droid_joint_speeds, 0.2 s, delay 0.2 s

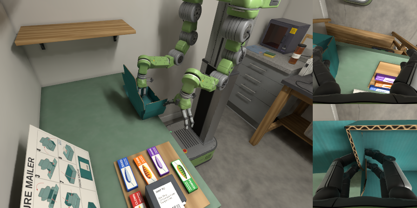R joints -17 -9 40 75 136 120 64, 495 -85 839, 17 -1 -99, -3 100 -2, 0, tips 18 -8 145, 18 5 144, -18 6 145, -18 -8 146. L joints 16 -26 49 97 71 -151 -32, 405 261 911, 13 -10 -99, -14 98 -11, 126, tips 18 98 130, 18 -98 131, -18 -95 134, -18 98 132. Torso joints 743. Base. Camera 831 803 1550, -37 -68 -64, -89 44 4

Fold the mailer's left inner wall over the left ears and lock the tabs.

[0.00, 0.00, 0.00, 0.00, 0.00, 0.00, 0.00, 1.00, 0.000, 0.000, 0.000, 0.000, 0.000, 0.000, 0.000, 0.000, 0.000, 0.000, 0.000, 0.000, -0.23, 0.33, 0.00, -0.25, 0.06, -0.20, -0.45, 0.00, 0.000, -0.039, 0.022, 0.000, 0.051, 0.017, 0.000, 0.045, 0.015, 0.000, -0.045, 0.016, 0.000, 0.000, 0.000, 0.00]
